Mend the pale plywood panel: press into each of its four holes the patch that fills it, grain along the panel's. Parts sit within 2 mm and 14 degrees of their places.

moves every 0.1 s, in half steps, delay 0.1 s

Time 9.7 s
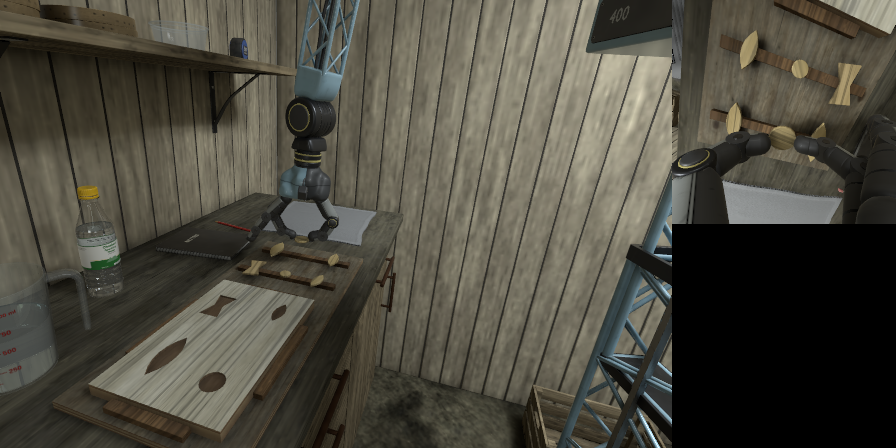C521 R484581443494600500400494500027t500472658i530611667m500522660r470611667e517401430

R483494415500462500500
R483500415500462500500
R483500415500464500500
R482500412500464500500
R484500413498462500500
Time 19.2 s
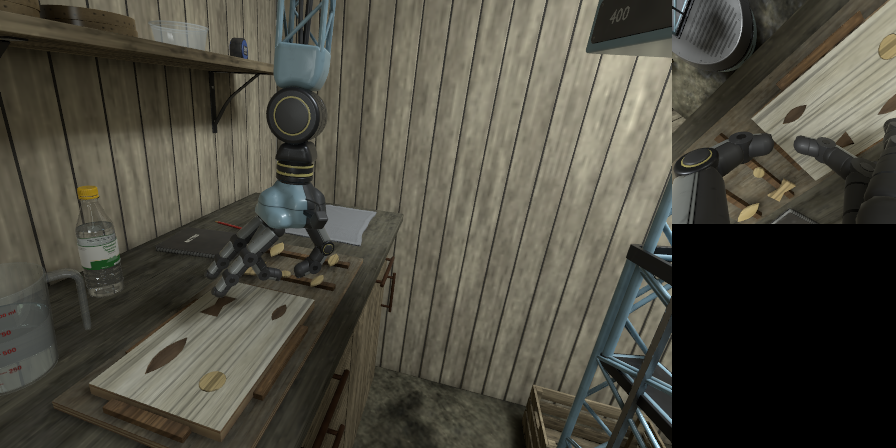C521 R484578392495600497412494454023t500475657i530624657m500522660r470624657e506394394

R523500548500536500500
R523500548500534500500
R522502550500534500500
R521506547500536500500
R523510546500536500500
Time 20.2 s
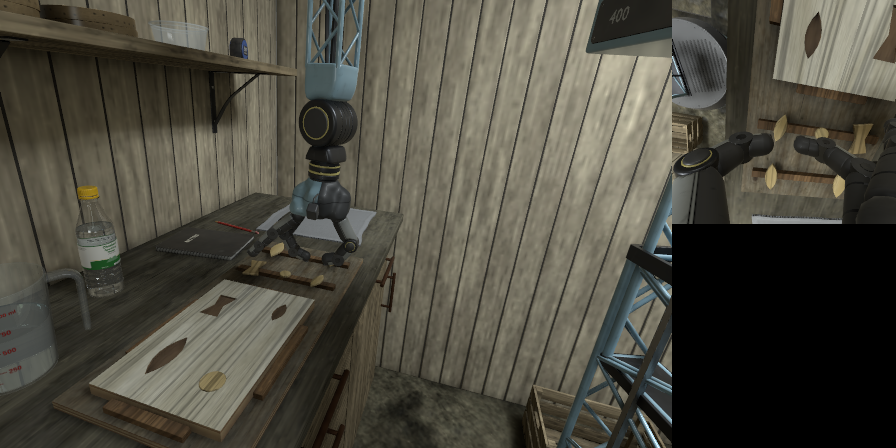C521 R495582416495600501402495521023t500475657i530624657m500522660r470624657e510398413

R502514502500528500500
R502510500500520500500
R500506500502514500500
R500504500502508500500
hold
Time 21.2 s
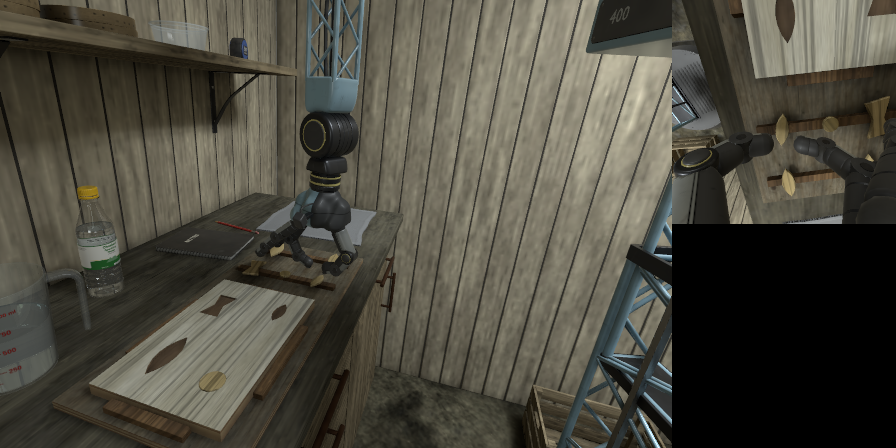C521 R495588417495600503411494545023t500475657i530624657m500522660r470624657e509403413

R500524502
R500514498
R500508498
R500504500
R500502500
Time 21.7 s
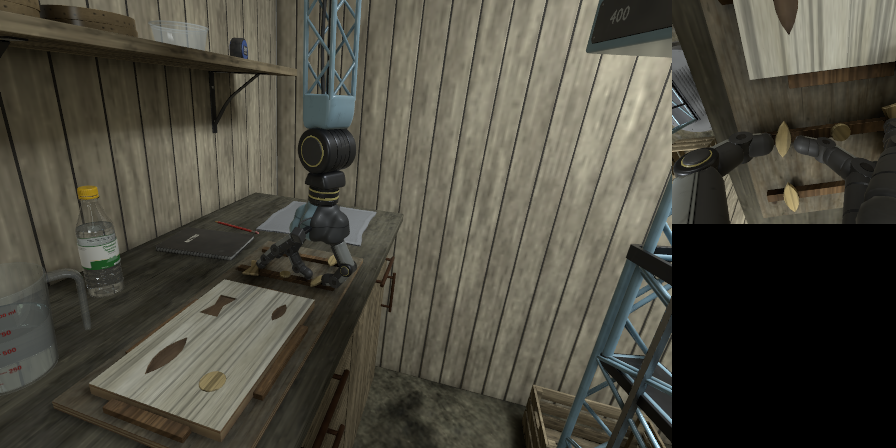C521 R495594417496600503411495546023t500475657i530624657m500522660r470624657e507409413

Rt500500501
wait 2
Rt500504500m500497500
Rt500505500m500496500
Rm500496500
Rt500503500m500496500
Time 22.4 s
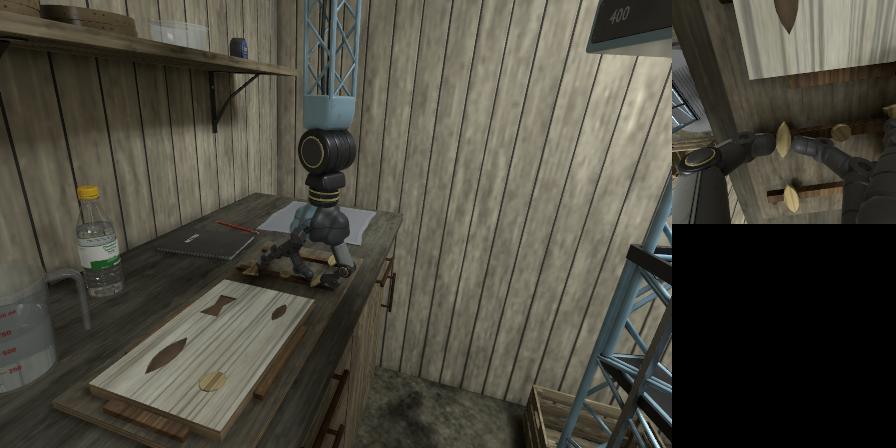C521 R495594417496600503411495546017t500479657i530624657m500519660r470624657e507409413

Rt500503500m500496500
Rt500503500m500496500
Rt500500499i500499501m500498499r500499501
Ri500495504r500495504
Ri500494505r500494505
Ri500494505r500494505
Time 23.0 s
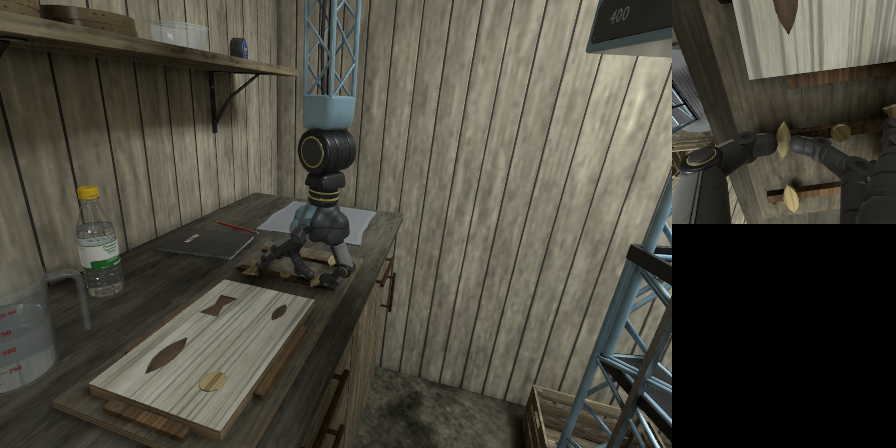C521 R495594417496600503411495546013t500480657i530621659m500517660r470621659e507409413

R500498500t500502500i500494504m500497499r500494504
R500490500i500494505r500494505
R500478500
R500466498500498500500i500496503r500496503
R496454489498496500500
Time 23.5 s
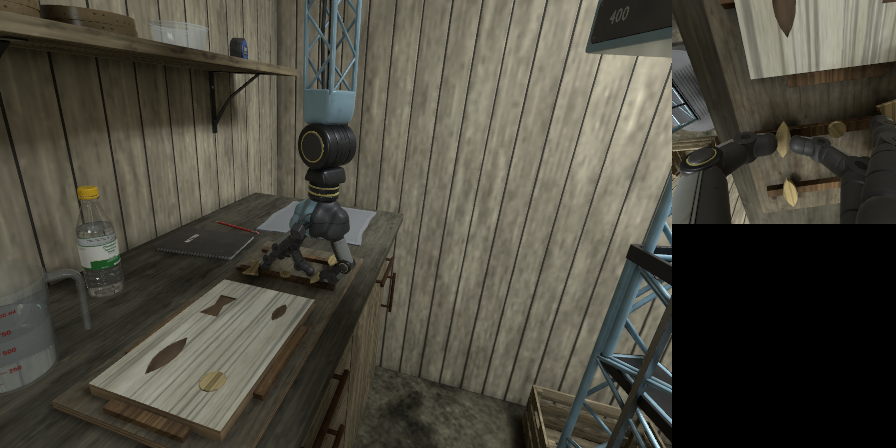C521 R495591417496600503411495546013t500480658i530614666m500517660r470614666e508407413

R487446475500494500500
R479454453500492500500
R470472430500492500500
R462488418500492500500
R461498414500492498500
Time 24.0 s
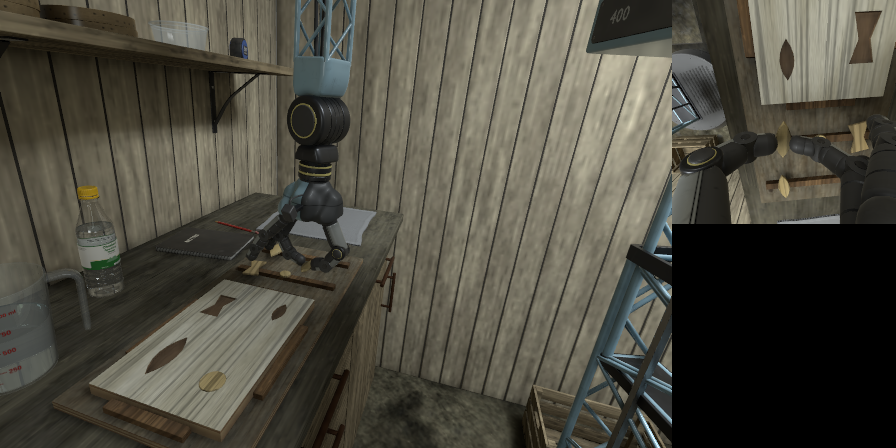C521 R490580405495600502408495540013t500480658i530611667m500517660r470611667e507396403

R464504421500492500500
R471508435500490500500
R477512452500492500500
R480516467500494500500
R486518479500496500500
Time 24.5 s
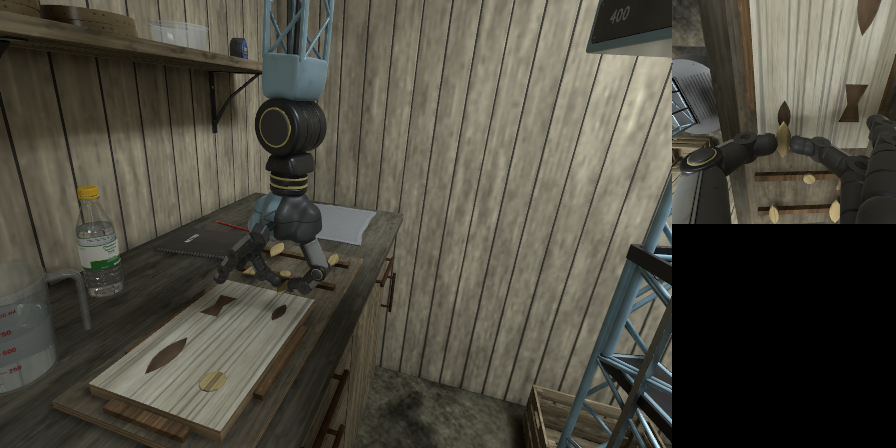C521 R482582387496600502406495533013t500480658i530611667m500517660r470611667e503398382

R492518490500496502500
R497516497
R500514500
R500510500
R500508500
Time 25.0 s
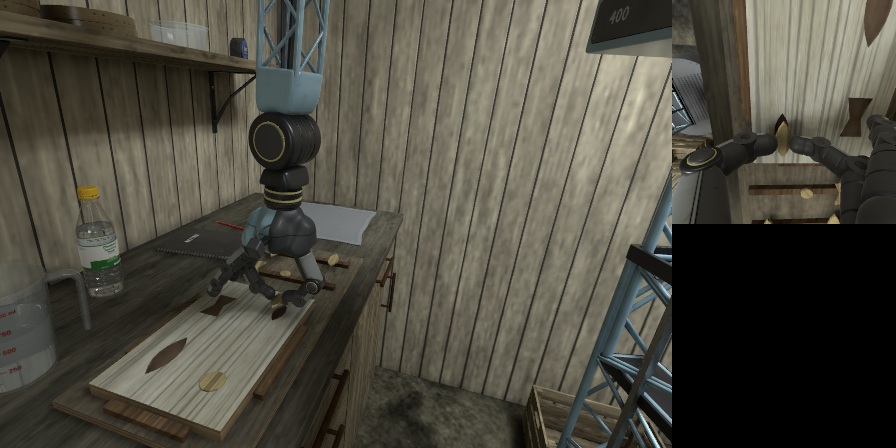C521 R480586385495600502405495530013t500480658i530611667m500517660r470611667e501403380

R500506502
R500504502
R500502500
hold
R500500500
hold
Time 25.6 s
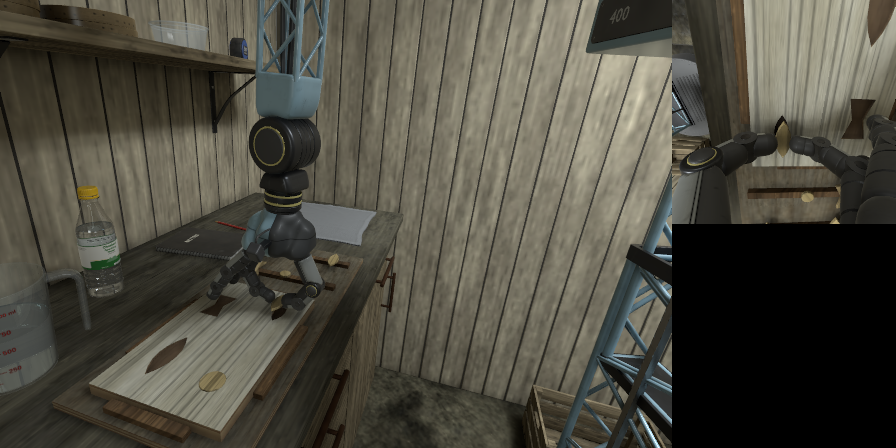C521 R480588385495600502405495530013t500480658i530611667m500517660r470611667e501404381

hold
R502510498500502500500
R504518499500504500500
R502516498
R500510500500502500500
R502508500
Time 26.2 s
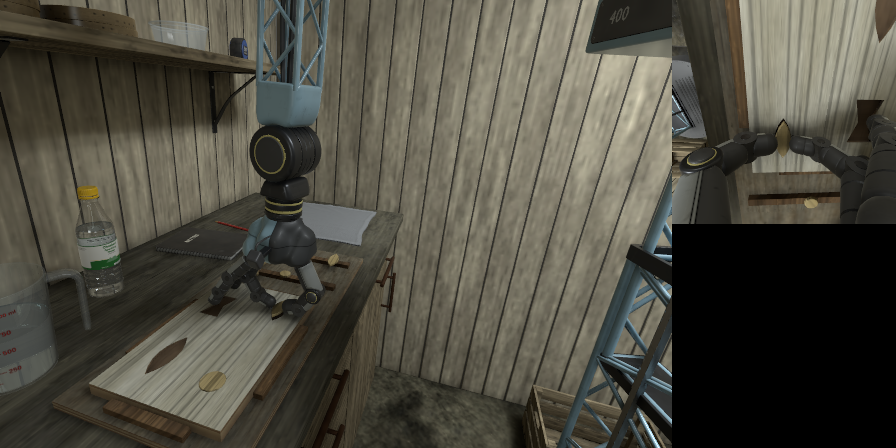C521 R480591385495600502406495532013t500480658i530611667m500517660r470611667e500407381

R502508500
hold
R500502500
hold
hold
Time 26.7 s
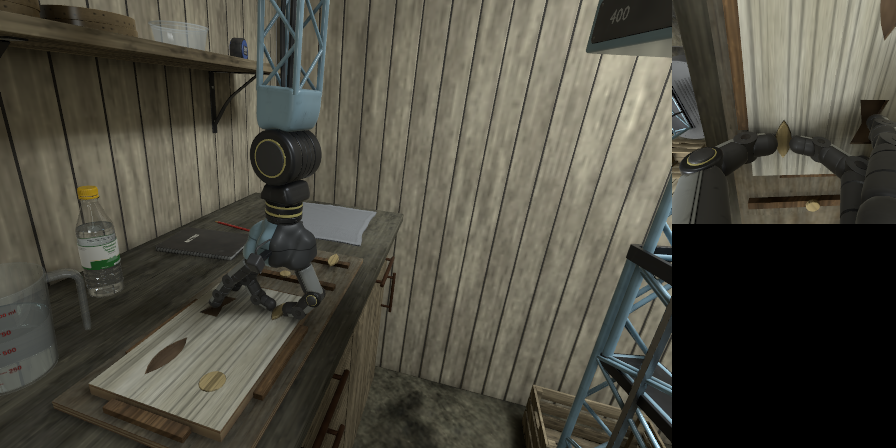C521 R480592385495600502406495533013t500480658i530611667m500517660r470611667e500408381

hold
Rt500501499m500499499
Rt500500501m500499500
Rt500499500m500501500
hold
Rt500498500m500502500
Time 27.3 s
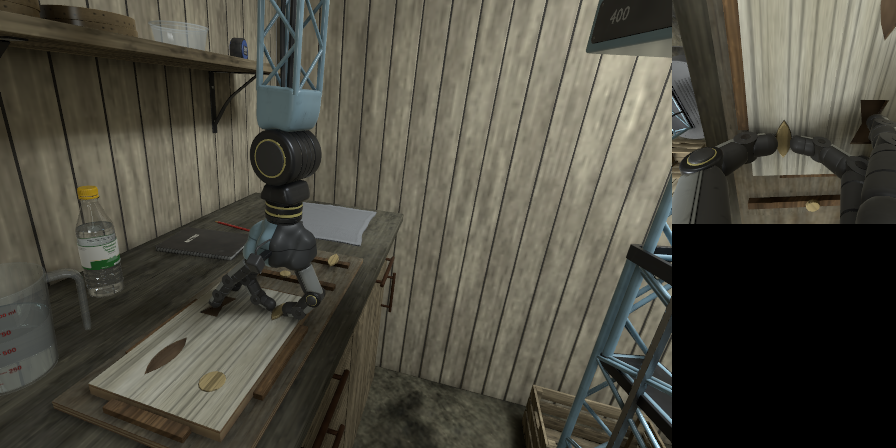C521 R480592385495600502406495533014t500480658i530611667m500517660r470611667e500408381

Rt500497500m500502500
Rt500496501m500502500
Rt500496501m500502500
Rt500496501
hold
R502496498
R504490499
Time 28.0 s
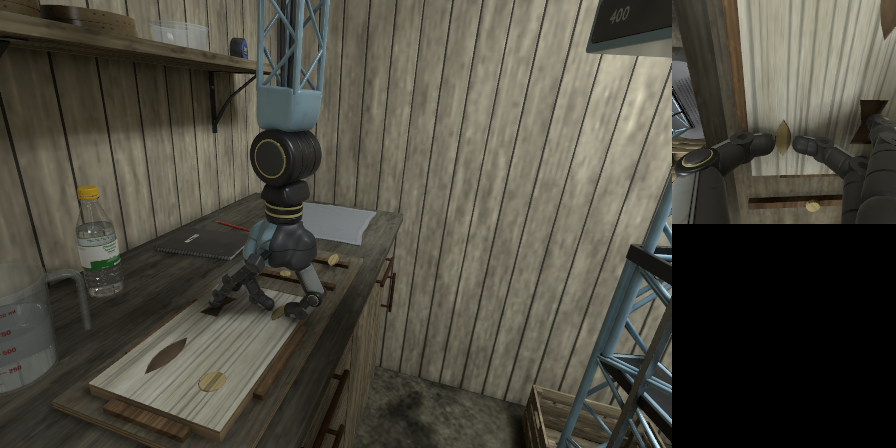C521 R480592385495600502406495533021t500476657i530611667m500520660r470611667e500408381

R509488498t500500501i500502498r500502499
R517490496t500502500i500508494r500508495
R517498496i500510493r500510493
R511506496i500508494r500508493
R504512499i500506495r500505495
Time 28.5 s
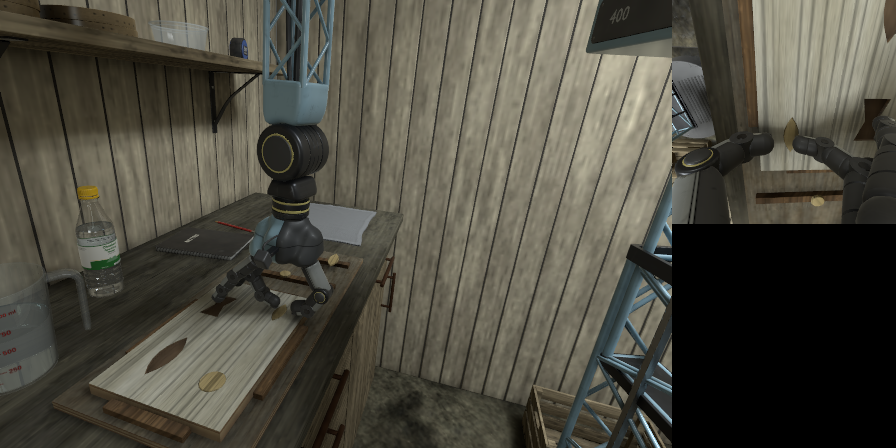C521 R483590384495600502406495533021t500476658i530618662m500521660r470619662e500406381

R500516500r500504496
R500512500i500503498r500505496
hold
R500506500r500504496
hold
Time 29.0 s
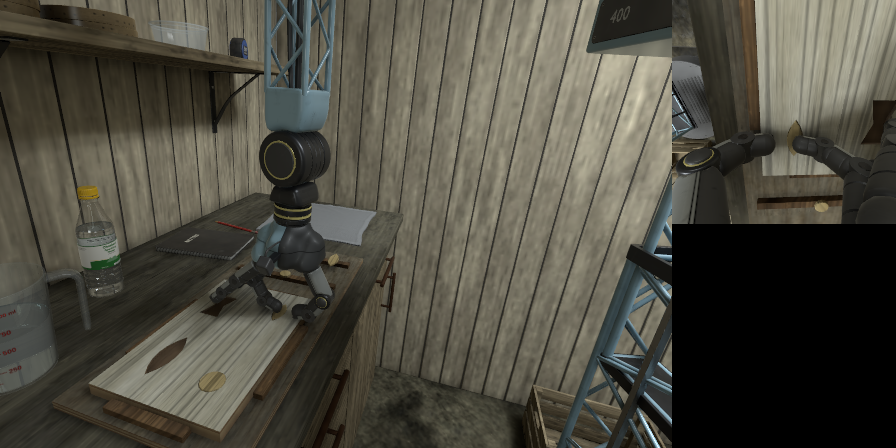C521 R484592384495600502406495533019t500477657i530625657m500520660r470623659e500408381

R500506500r500501499
R500500500t500497502m500503501
R500490500
R497472505t500496502m500502500
R493450513500498500500t500499500
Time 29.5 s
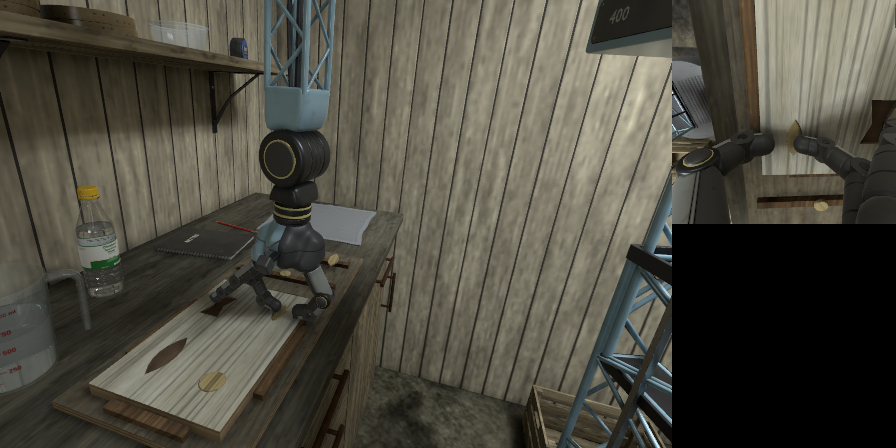C521 R484591384495600502406495533023t500476658i530624657m500522660r470625657e500407381

R483442533500494500500
R469448559500492500500
R459462579498490500500
R450480592498490500500
R449494595500490498500
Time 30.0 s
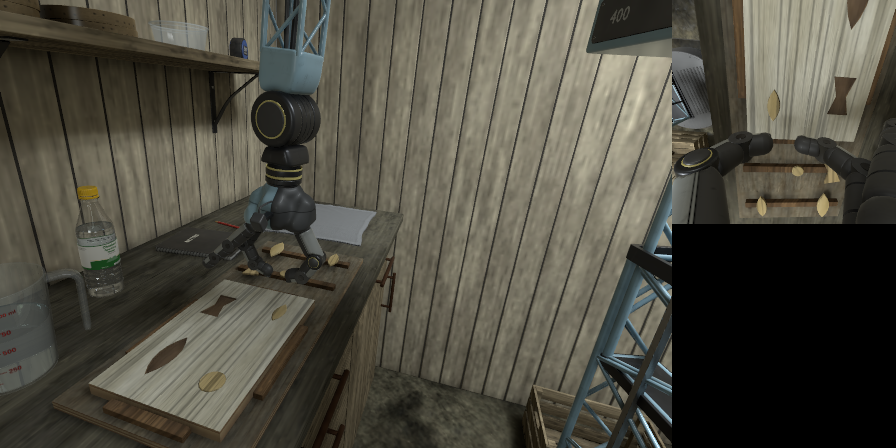C521 R477578395495600501404494527025t500475658i530624657m500523660r470625657e504396388

R447500595500490498500e503520544
R450504590500490500500
R456508583500492502500
R465518568502490502500
R473524549502490500500
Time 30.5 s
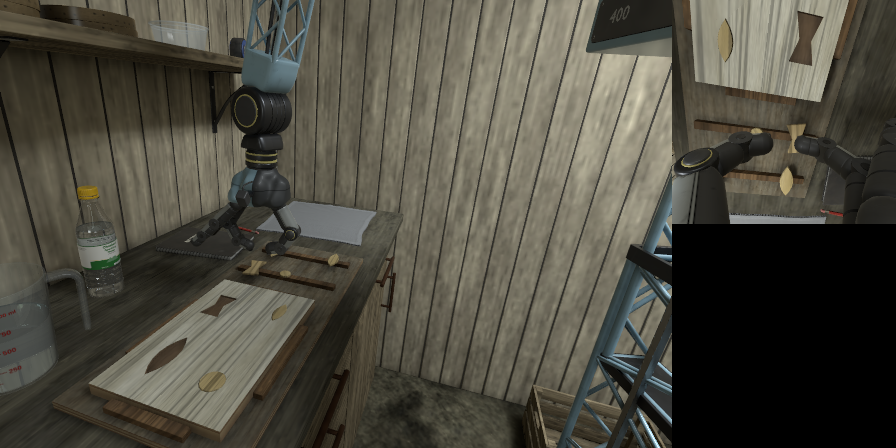C521 R464579420496600500402496518025t500475658i530624657m500523660r470625657e505402402

R482528529502492500500
R490526516500492502500
R498520508500494502500
R499512504
R498506498502498500500
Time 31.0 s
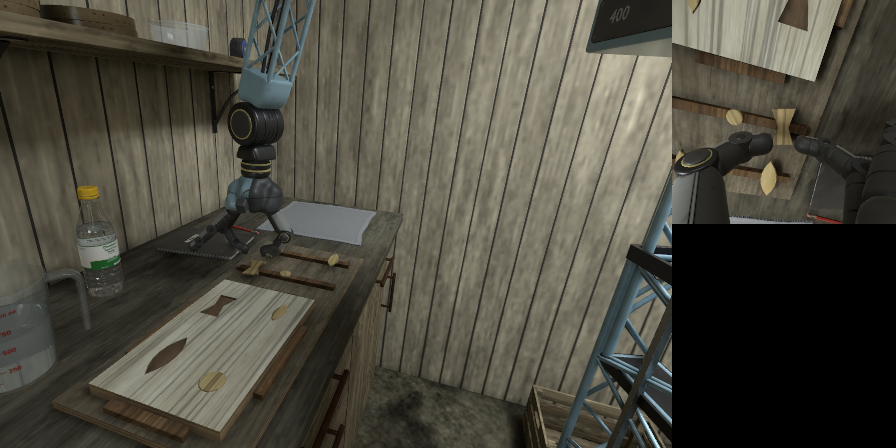C521 R460585428496600500401496510025t500475658i530624657m500523660r470625657e505410408

R500504498
R502502500500500500500
R502500500
hold
hold
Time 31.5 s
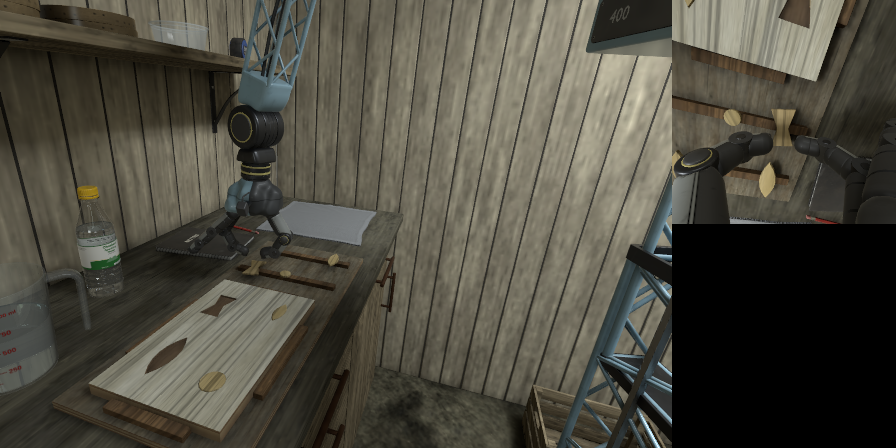C521 R460586428495600500401495509025t500475658i530624657m500523660r470625657e505411408

hold
hold
R500500500
hold
hold
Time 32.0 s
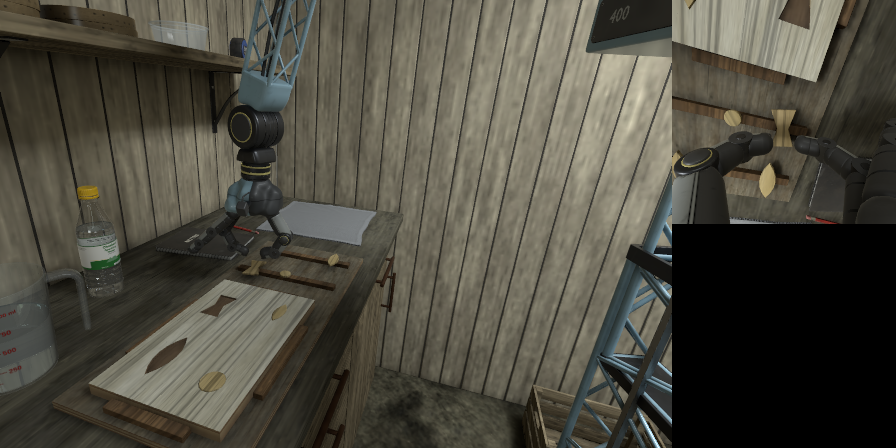C521 R460586428495600500401495509025t500475658i530624657m500523660r470625657e505411408

R500510500
R500520502
R500526502500498502500
R498524502
R500518500
